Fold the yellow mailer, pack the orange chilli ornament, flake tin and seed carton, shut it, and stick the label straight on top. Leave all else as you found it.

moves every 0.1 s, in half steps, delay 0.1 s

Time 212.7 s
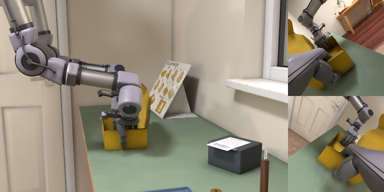C509 R480591539498599513484487598005t515540622i522559625m505560625r488561621l469562609e416513509 L471591595502599486486514598004t514460622i522441625m505440625r488440621l469439609e398515612

R498506501498500501500t501509497l500499500
hold
Li499506498m500501500r500501500
Rt501506498i500497499m500499499 Lt501494498i500504499
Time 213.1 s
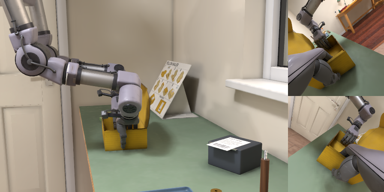C509 R480591539498599512485488598005t515540622i522559624m505560624r488561621l469562609e415513510 L471591595502599488485513598005t514461623i521442624m505441625r488440621l469439609e397516610

Rt500501500i500499500m500499500 Lt500498500i500501500m500501500r500501500
Rt500499500i500501500m500501500r500501500l500501500 Lt500501500i500499500m500500499r500500499l500499500
R497504499 Lm500499500r500499500
Rt500499500i500501500m500501500r500502500l500502500 Lt500500499i500499500m500498500r500498500l500498500
Ri500501500m500501500r500502500l500502500 Lt500500499i500499500r500498500l500498500
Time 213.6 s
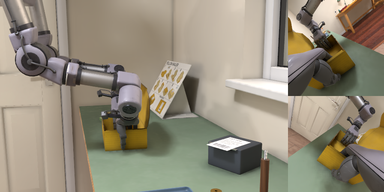C509 R480592539498599512485488598008t515538623i522561625m505561624r488562621l469562609e416513510 L471591595502599488485513598008t514463623i522440624m505440625r488440621l469438609e397516610

Rt500498500i500502500m500502500r500502500l499503500 Lt500502500i500497500m500497500r500497500l499497500
Rm500502500
hold
Rt500497500 Lt501503500m500499500r500499500
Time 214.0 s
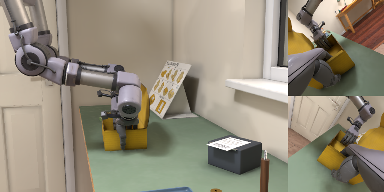C509 R479592539498599512485488598012t515536623i522562625m505563625r488564621l468566609e415513510 L471591595502599488485513598013t514465623i522438625m505437625r488437621l468435609e397516610

Rt500495501i500501500m500501500r500501500 Lt501504501i500499500m500499500r500499500
Rt500495501i500502500 Lt501504501m500499500r500499500
Rt500496502i500502501m500501501 L500500500t500504501i500498500
R500498500 Li500499501r500499500
Rt501498500 L500498500i500499501l500499500
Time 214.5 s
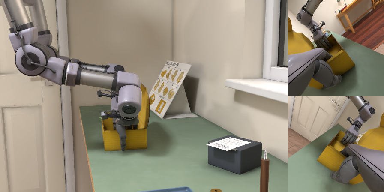C509 R479592539498599512485488598018t514531624i522564625m505564625r488565621l468566609e415513510 L471591595502599488485513598018t515469624i522436625m505436625r488436621l468435609e397516610

hold
R500498500t500498500i500501500m500501500r500501501l500501500 L500498500t500503500i500497500m500497500r500497501l499497500
R501494502497500499500t500495500i500504500m500505500r500505501l499504500 L502494499503500501500t500506501i501495500m500494501r500495501l499495500
R501488502i500505500l499505500 L502488499504500500500
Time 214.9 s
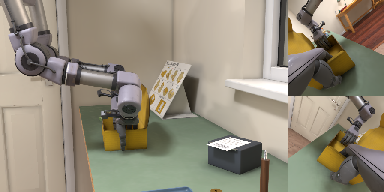C509 R479591539498599512485488598021t515529624i522565626m505565626r488565621l468566609e415513510 L471591595502599488485513598021t515471624i522435625m505435625r488435621l468434609e397516610

R499486503496500500500t500496500m500504500 L501484497504500500500t500503500m500497500r500497500
R498480501t500499500i500501500m500501500r500500499l500501500 L499480498
R497464499500500500500t500497500i500503500m500503500r500503500l499503500 L498464501498500501500t500502500i500497500m500498500r500497500l500498500
R500448496504500500500r500503500 L499448505496500500500
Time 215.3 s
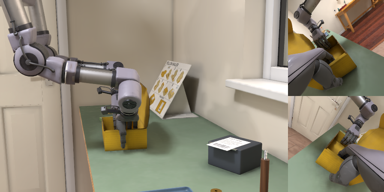C509 R479588540498600509485490598030t515524624i522570626m505569626r487569622l467570609e414513512 L471588595502600490485510598030t515476624i522430626m505430625r487430622l467429609e396516608

R502440492505500501500 L498440508493500500500i500498500m500498500
R503444486505500501500 L499444514495500499500l500499500
R504460476 L497460525
R503480470 L494480529
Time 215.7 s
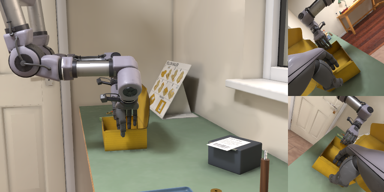C509 R480577538498599512485487598035t515522624i523572626m505572626r487572622l466573609e410514510 L471576596502599487485513598035t514478625i523428626m505428625r487428622l467428609e392516611

R504494479
R503498493
R502500499 L500500500
hold
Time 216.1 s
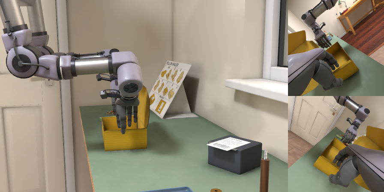C509 R480574534498599513485487598035t515522624i523572626m505572626r487572622l466573609e410515507 L470574600502599486485514598035t514478625i523428626m505428625r487428622l467427609e391516615

R500504500 L501504502
R500512500 L501514502
R502520499 L502520503
R501522497 L500520504
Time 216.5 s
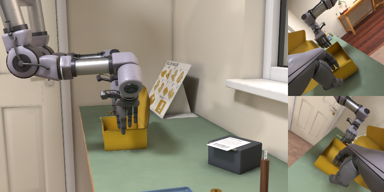C509 R480575534498599513485487598035t515522624i523572626m505572626r487572622l466573609e411515507 L470575600502599486485514598035t514478625i523428626m505428625r487428622l467427609e391516615

R501526495 L499524505500500500500
R501530495 L499528505
R500532493 L497530507m500500503
R499530494496502500500i500499500m500500504 L497528507i500501500
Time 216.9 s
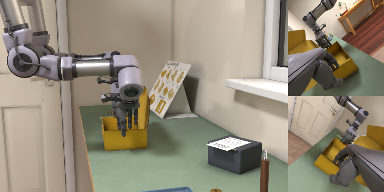C509 R481576534498599515484484597035t515522624i523573625m505572623r487572622l466573609e412514506 L470576600503599484486516598035t514478625i523427625m505428623r487428622l467427609e392515616

R499526494m500499504 L497524507m500500504
R498516497m500499505 L498512504m500500505
R499500498 L497498502
R498484497i500498500m500499505 L498482501i500502500m500500505
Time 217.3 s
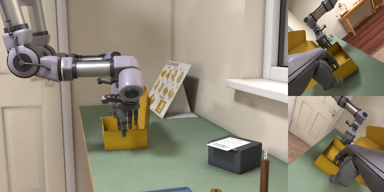C509 R481576534498599517484483597036t515522624i523573625m505573623r487572622l466573609e412515505 L470576600503599483486517598036t514478625i523427625m505427623r487428622l467427609e392516617

R500468496i500499500 L498466504
R501450495m500499500 L499448505i500499500m500501500
R503446493i500501500m500500498 L501448509i500499500m500501498
R500470496 L500470504m500501497
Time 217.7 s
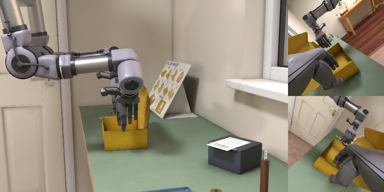C509 R481570533498599514485486598035t515522624i523571625m505572628r487572622l466573609e410515506 L470569601503599486485515598035t514478625i523429625m505427628r487428622l467427609e390516617

R499490498m500501498 Lm500500498
hold
hold
L500500500
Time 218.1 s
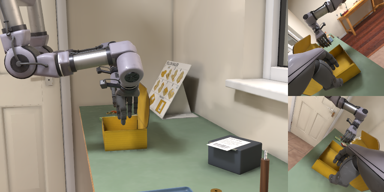C509 R481566533498599514485486598035t515522624i523572625m505572625r487572622l466573609e410515505 L470566602503599486485514598035t514478625i523428625m505428625r487428622l467427609e390516618

hold
hold
R502502499
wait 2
R500500500
hold
Lt500502500i500498501m500501499
Lt500511501i501488502m500513491r501508496l501503500
Lt500523501i502478502m500524475r502524482l503517494
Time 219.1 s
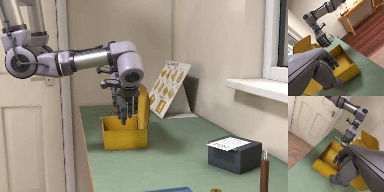C509 R481566533498599514485486598035t515522624i523572625m505572625r487572622l466573609e410515505 L470566602503599486485514598036t514479625i523426626m505429625r487428622l467427609e390516618

Lt501529499i503473499m500523461r502532462l506532477
Lt501524497i502479497m500515464r501522455l506531460
Lm500505478r500509464l503516460
Lm500503491r500502484l500504474
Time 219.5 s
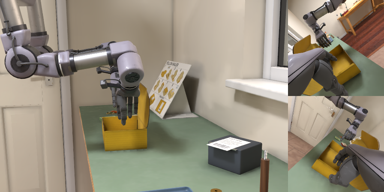C509 R481566533498599514485486598035t515522624i523572625m505572625r487572622l466573609e410515505 L470566602503599486485514598067t515508624i526398625m505455583r489460579l473462578e390516618

Lm500501494r500501493l500500491
Lm500500495r500500496l500500496
Lr500499497
hold
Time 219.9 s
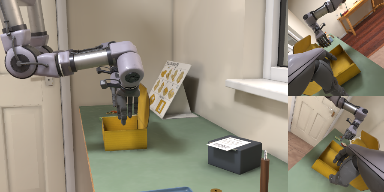C509 R481566533498599514485486598035t515522624i523572625m505572625r487572622l466573609e410515505 L470566602503599486485514598070t515512623i526396625m505457575r489461567l473463561e390516618

Ll500500499
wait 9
R481492481500514500500
R464482459500526500500
R449478447500532500500
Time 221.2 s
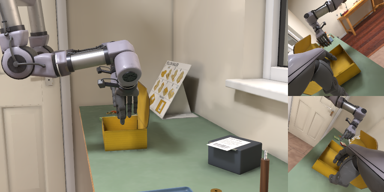C509 R479565530499599514491486599035t515522624i523572625m505572625r487572622l466573609e408515504 L470565602503599486485514598070t515512623i526396625m505456574r489460566l473462560e390516618

R455478452502532499500
R472486470503522501500 L501500502
R488494488
hold
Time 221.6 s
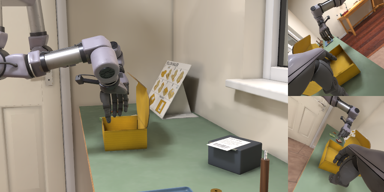C509 R471561522501599514509486599035t515522624i523572625m505572625r487572622l466573609e392516492 L470566602502599486485514598070t515512623i526396625m505456574r489460566l473462560e390516618

hold
R499502498
hold
B500504500
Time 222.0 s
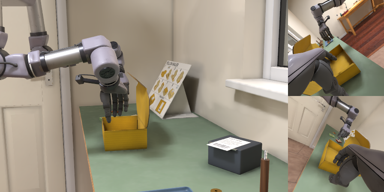C509 R471561522501599515509485599035t515522624i523572625m505572625r487572622l466573609e392516492 L470566602503599486485514598070t515512623i526396625m505456574r489460566l473462560e390516618

B500515500
B500531500
B500543500
B500545500
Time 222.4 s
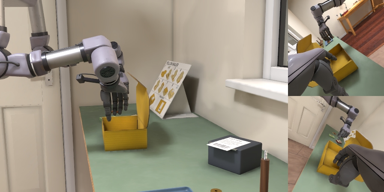C509 R471561530501599515509485599035t515522624i523572625m505572625r487572622l466573609e392516498 L469566609502599486485514598070t515512623i526396625m505456574r489460566l473462560e390516624

B501538500
B501521500
hold
hold
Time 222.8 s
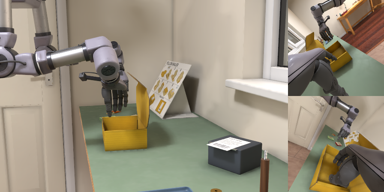C509 R470561544501599515509485598035t515522624i523572625m505572625r487572622l466573609e391516513 L468565624503599486485514598070t515512623i526396625m505456574r489460566l473462560e389516639

hold
hold
hold
hold
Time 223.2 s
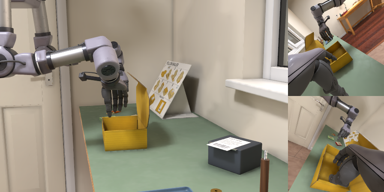C509 R470561543501599515509485599035t515522624i523572625m505572625r487572622l466573609e391516512 L468566622503599486485514598070t515512623i526396625m505456574r489460566l473462560e389516638

hold
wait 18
L495510543503486501500t500493502i500503501
L490520588506472499500t500489502i500506501
L483526615508466498500t500487501i499509500
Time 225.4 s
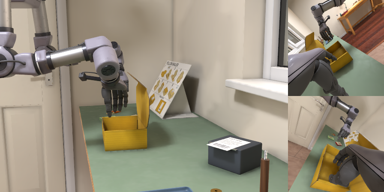C509 R470561542501599515509485599035t515522624i523572625m505572625r487572622l466573609e391516512 L468566624503599487482514597069t515511623i526397625m505456574r489460566l473462560e388515641

L486526612508466498500t500488498i499510500
L490526607508464498500t500491494i499510497
L488526608508464498500t500491490i499510493
L486526609508466498500t500491487i499510488
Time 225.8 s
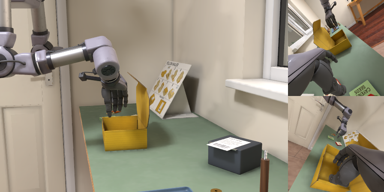C509 R470561543501599515509485599035t515522624i523572625m505572625r487572622l466573609e391516512 L466572648506600493458509590047t516495623i524409625m505456574r489460566l473462560e378510661

L487526610509466499500t500495492i500509486
L489526609511466498500t500496493i500503493
L488526608511466498500t500497497i500503496
L486526609508464498500t500496499i500502501m500500499r500500499
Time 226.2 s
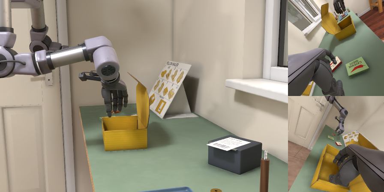C509 R470561543501599515509485599035t515522624i523572625m505572625r487572622l466573609e391516512 L464577671508600501437504578032t516486611i524422611m505456574r489460566l473462560e373503674

L486526609508464498500t500499499i500501498m500500499r500499500
L489526605509466499500t500499500i500502500r500500499
L489526602509468499500t500496499i500505498m500500498r500500498l500500498
L494514564506480499500t500500499i500500499m500500501r500501500l500501500
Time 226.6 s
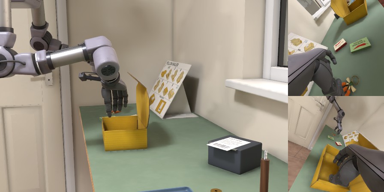C509 R470561543501599515509485599035t515522624i523572625m505572625r487572622l466573609e391516512 L461583694507599508420501560029t516483609i524423610m505456574r489460566l473462560e372498682

Lr500500501l500500501
Li500497500l500500501
Lt500501500
hold
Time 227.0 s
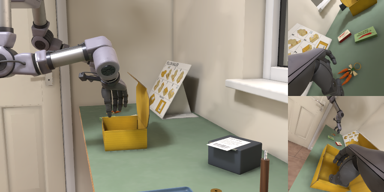C509 R470561543501599515509485599035t515522624i523572625m505572625r487572622l466573609e391516512 L460584702507599511415500552028t516483608i524424609m505456574r489460566l473463560e373497684

hold
hold
L501500497
hold
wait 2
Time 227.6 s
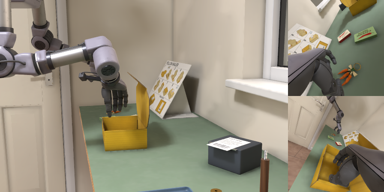C509 R470561543501599515509485599035t515522624i523572625m505572625r487572622l466573609e391516512 L460584702507599512415500552028t516483608i524423609m505456574r489460566l473463560e372497683

L495524491500502500500
L490546483
L490550480500502500500
L495542491
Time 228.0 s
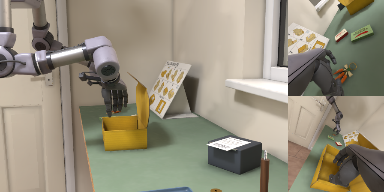C509 R470561543501599515509485599035t515522624i523572625m505572625r487572622l466573609e391516513 L459590699507599511415500553028t516483608i524423609m505456574r489460566l473463560e374499681

L500536500
L500532500
L500518500
L500508500
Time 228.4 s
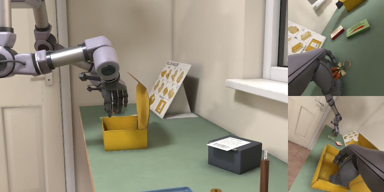C509 R470561543501599515509485599035t515522624i523572625m505572625r487572622l466573609e391516512 L459597699507599511416500554028t516483608i524424608m505456574r489460566l473463560e378502677

hold
Lt500497501i500501502
Lt500494501i500504502
hold
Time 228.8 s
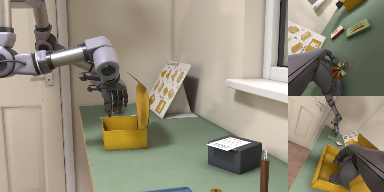C509 R470561543501599515509485599035t515522624i523572625m505572625r487572622l466573609e391516512 L459597699508599511416500554027t516482608i524425608m505456574r489460566l473463560e378502677

Lt500495500i500504501
Li500504501
Li500504501
Lt500499500i500504501
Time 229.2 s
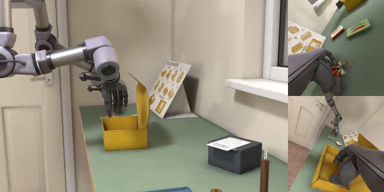C509 R470561543501599515509485599035t515522624i523572625m505572625r487572622l466573609e391516512 L459597699508599511416500554019t516477608i523429609m505456574r489460566l473463560e379502677

Lt500502500i500500501
Lt500499499i500502500m500500498r500500499l500500499
Lt500498499m500500497r500500497l500500497
Li500504500m500500497
Lt500497500m500500497r500500497
Lm500500497r500500497l500500498
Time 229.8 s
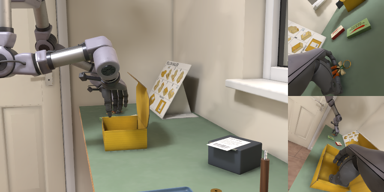C509 R470561543501599515509485599035t515522624i523572625m505572625r487572622l466573609e391516512 L459597699508599511416500554018t515477608i523430608m505456572r489460564l473462557e379503677

Lm500500497l500500498
Lt501497500m500500497r500500497l500500498
Li500504500m500500497r500500497l500500498
hold
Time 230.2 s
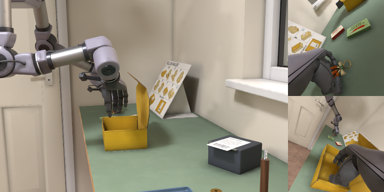C509 R470561543501599515509485599035t515522624i523572625m505572625r487572622l466573609e391516512 L459597699507599511416500554018t515476608i523431608m505456568r489460561l473463555e379503677

Lm500500497r500499498l500499498
L496502500
L496492500
L496480500t501496499m500499500r500499499l500499499
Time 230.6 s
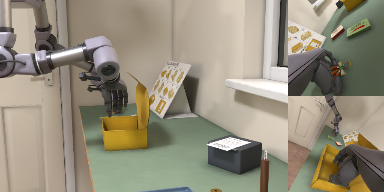C509 R470561543501599515509485599035t515522624i523572625m505572625r487572622l466573609e391516512 L459597699507599511416500554018t515477608i523431609m505456565r488459558l473462553e378503677

L498464501t500496499r500499500
L501450502t500497499i500501500m500500501r500499501l500499501
L499438503i500502500m500500502r500500502l500500502
L498426501t500499500i500501500r500501502
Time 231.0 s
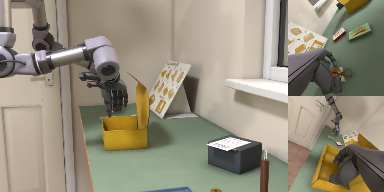C509 R470561543501599515509485599035t515522624i523572625m505572625r487572622l466573609e391516512 L459590699507599512416500554014t516474608i523434609m505455565r488458558l472461552e374500680

L500422500t500501501i500500501m500501509r500502508l500502506
L502424499t500498501i500503501m500501508
L500452500t500496501i500504501l500501505
Lt500495500i500505500
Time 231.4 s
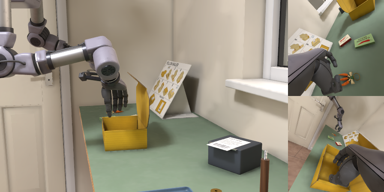C509 R470561543501599515509485599035t515522624i523572625m505572625r487572622l466573609e391516512 L459575699507599512416499554012t516473608i523435610m505457572r489460564l473462558e366491688

Li500505500
Lt500497500i500505500
Li500505500
L500500500t500498500i500505500
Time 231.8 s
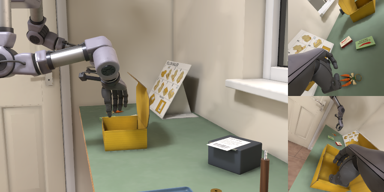C509 R470561543501599515509485599035t515522624i523572625m505572625r487572622l466573609e391516512 L459573699507599512416500554004t516468609i522441610m505457574r489460566l473462560e365489690

Lt500497500i500505500
Lt500496500i500505500
Lt500496500i500505500
Lt500495500
